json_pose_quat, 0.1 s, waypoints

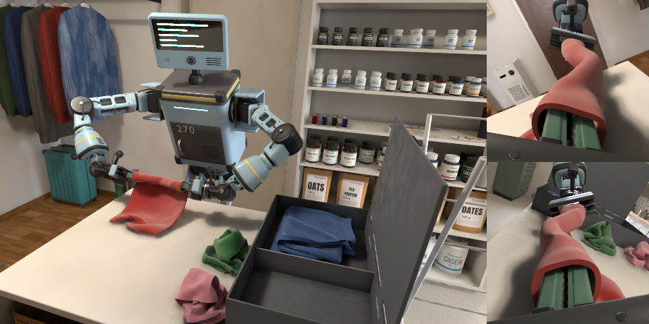R 419 -96 928, 1 100 -2, 79 0 61, 3. L 431 73 931, 1 -100 -3, -80 1 -60, 4. Base. Camera 1453 667 1467, -90 -28 -35, -31 95 4
{"right": {"position": [0.419, -0.096, 0.928], "rotation": [0.304, -0.319, -0.640, -0.630], "gripper": 0.003}, "left": {"position": [0.431, 0.073, 0.931], "rotation": [0.307, 0.321, -0.641, 0.625], "gripper": 0.004}, "base": [0.000, 0.000, 0.000]}

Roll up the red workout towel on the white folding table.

{"right": {"position": [0.395, -0.096, 0.901], "rotation": [0.295, -0.355, -0.676, -0.574], "gripper": 0.000}, "left": {"position": [0.406, 0.073, 0.903], "rotation": [0.297, 0.358, -0.677, 0.570], "gripper": 0.007}}
